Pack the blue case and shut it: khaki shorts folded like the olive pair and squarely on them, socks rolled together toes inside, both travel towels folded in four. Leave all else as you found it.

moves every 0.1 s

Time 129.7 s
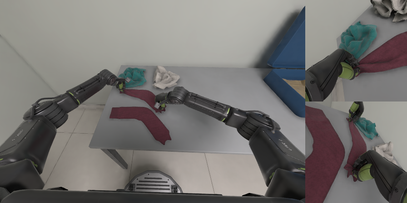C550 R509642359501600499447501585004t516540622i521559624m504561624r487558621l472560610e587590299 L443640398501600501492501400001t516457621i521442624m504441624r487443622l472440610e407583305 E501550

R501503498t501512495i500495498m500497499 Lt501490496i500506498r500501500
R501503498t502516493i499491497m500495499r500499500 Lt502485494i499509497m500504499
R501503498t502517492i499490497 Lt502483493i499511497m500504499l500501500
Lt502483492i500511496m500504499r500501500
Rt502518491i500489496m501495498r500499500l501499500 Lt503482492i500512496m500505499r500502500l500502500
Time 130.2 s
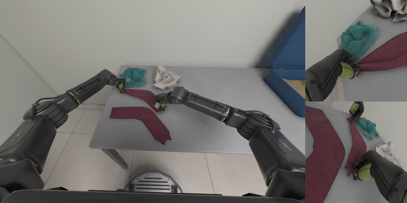C550 R509642359501600499447501585000t516544621i520558624m504559624r487557621l472559610e587590299 L443640398501600501492501400000t515456621i521442624m504443624r487444622l472442610e407583305 E501550

R501504498 L500504498i500513495
Li499513495m501505498l500502500
Lt502481491i499514495r500501500
Lr500501500
Rl500499500
L501503498m500505498r500501500l501501500
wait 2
R501501498 L501501498
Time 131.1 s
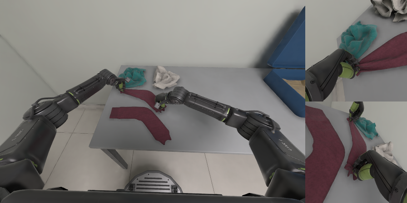C550 R509642359501600499447501585000t516544621i521558624m505559624r487556621l473558610e587590299 L443639398501600501493501400000t516455621i522442625m504445624r487447622l473445610e407583305 E501550

R501498498 L501498498
R501493497 L501493497
R501488497 L501488497
R500486497m500495498 L500485497
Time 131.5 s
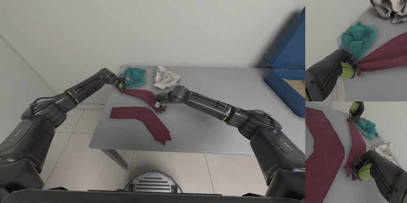C550 R509639357501600498447502585000t516545621i521558624m505558624r487556621l473558610e588589299 L443637396500600500492500400000t516455621i522442625m504445624r487447622l473445610e406582304 E501550

R500486497t502518492i499488496r500499500 L501486497
R500486496 L501487496
R501487495 L500487494
R501489493i499487495m500494498r500499500l500499500 L499488492
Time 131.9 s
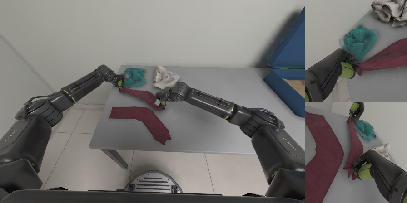C550 R509634356501600498447502585000t516547621i522559625m504558624r487556621l473558610e589587299 L443632395500600500492500400000t516455621i522442625m504445624r487447622l473445610e403580304 E501550

R500490490i499486495 L500490491
R500490489t503516492 L500491490
R500491490 L500492490
R500494491r500499500 L500494491
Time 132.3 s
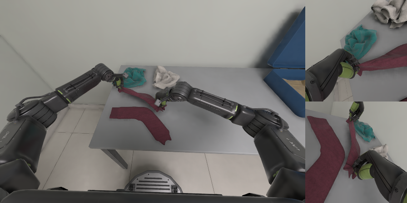C550 R509630353501600498447502585000t516548620i522558625m504558624r487555621l473557610e591586299 L443628391500600500492500400000t516455621i522442625m504445624r487447622l473445610e400579302 E501550

R500496493t503516492l500499500 L500496493
L500497496
R501499498m500494498
R501499499
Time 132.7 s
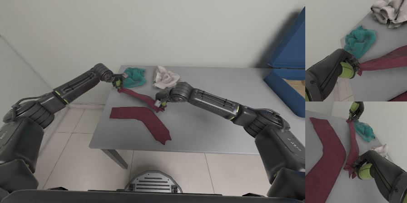C550 R509629351501600498447502585000t515551620i522558625m504558625r487554622l473556610e591586299 L443627390500600500492500400000t516455621i522442625m504445624r487447622l473445610e399579301 E501550

Ri498486495
Rt503514493m501494497r500499500
hold
Ri499486494m501493497l500499500
L501498499
Rr500499500
Rt503515492
L501499499
hold
R501499497 L500499497
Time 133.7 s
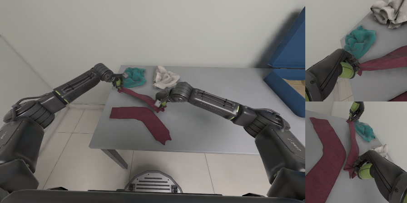C550 R509629351501600498447502585000t515551620i522558625m504557625r487553622l472555610e591586299 L443627390500600500492500400000t516455621i522442625m504445624r487447622l473445610e399579301 E501550

R501499494 L500499493
R501499490 L500498488
R500498486 L499498484
R501498484500499500500 L499497482
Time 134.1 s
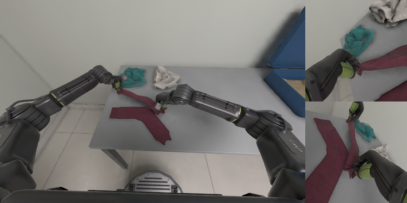C550 R509629346501600498447502585000t515551620i522558625m504557625r487553622l472555610e592587298 L443627385500600500492500400000t516455621i522442625m504445624r487447622l473445610e396579299 E501550

R501499484 L499498481
R501499484 L499498481
R501498484 L499498482e489497491
R501498484 L499498482
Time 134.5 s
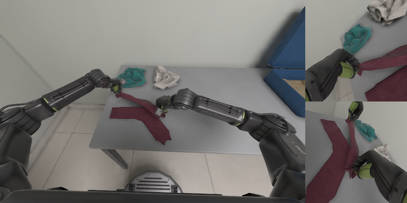C550 R510629340501600498447502585000t515551620i522558625m504557625r487553622l472555610e595588296 L442627377500600500492500400000t516455621i522442625m504445624r487447622l473445610e391579294 E501550

R501499484500499500500 L499499482
R500500484 L499499481
R500499483501499501500e505500496 L499499481500501500500
R500499483 L499499482
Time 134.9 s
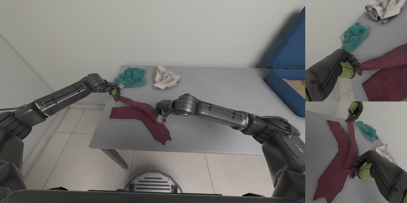C550 R509629333500600499445501584000t515551620i522558625m504557625r487553622l472555610e597588294 L442627369500600501492501400000t516455621i522442625m504445624r487447622l473445610e386579290 E501550

R500499483 L499498482
R501499483500499500500 L499498481
R501499483 L499499481
R500501484 L499501482
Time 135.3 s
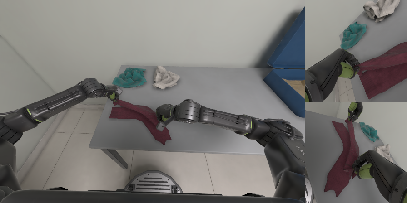C550 R509629326500600499445500583000t515551620i522558625m504557625r487553622l472555610e598589292 L441627362500600501492501400000t516455621i522442625m504445624r487447622l473445610e382578285 E501550

R500505485 L498504484
R500509486 L499508486
R499511488 L499511487
R499512489 L499512487500501500500
